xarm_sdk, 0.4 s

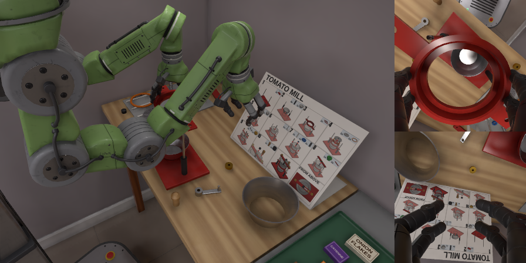R 525 -301 302, 31 0 -95, 0 100 0, 44, tips 19 -30 147, 18 30 146, -18 30 147, -18 -30 147. L 461 -80 268, 0 0 -100, -34 94 0, 126, tips 18 73 146, 18 -72 146, -18 -73 146, -18 72 146. Base. Camera -39 -653 794, 55 52 -65, 69 -73 0
right.set_servo_cartesian([524.8, -300.6, 301.8, -180.0, 18.2, 180.0])
right.set_gripper_position(294)
right.move_thumb(18.6, -29.9, 146.8)
right.move_index(18.4, 29.7, 146.5)
right.move_middle(-18.4, 29.6, 146.7)
right.move_ring(-18.4, -30.1, 146.7)
left.set_servo_cartesian([460.8, -79.7, 268.1, -180.0, 0.2, -160.4])
left.set_gripper_position(850)
left.move_thumb(18.5, 73.0, 145.9)
left.move_index(18.4, -72.0, 146.2)
left.move_middle(-18.4, -72.7, 146.0)
left.move_ring(-18.4, 71.7, 146.4)
base.move(0.0, 0.0, 0.0)

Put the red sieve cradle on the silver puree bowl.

right.set_servo_cartesian([523.0, -299.5, 303.1, -179.9, 18.3, 180.0])
right.set_gripper_position(295)
right.move_thumb(18.6, -29.7, 146.8)
right.move_index(18.4, 30.1, 146.9)
right.move_middle(-18.4, 29.9, 146.8)
right.move_ring(-18.4, -29.7, 147.0)
left.set_servo_cartesian([458.3, -48.0, 255.8, -179.9, 0.3, -160.4])
left.set_gripper_position(771)
left.move_thumb(16.0, 46.9, 151.0)
left.move_index(20.4, -25.0, 151.2)
left.move_middle(-16.4, -24.7, 151.0)
left.move_ring(-16.4, 19.7, 150.4)
base.move(-0.2, 0.0, 0.0)
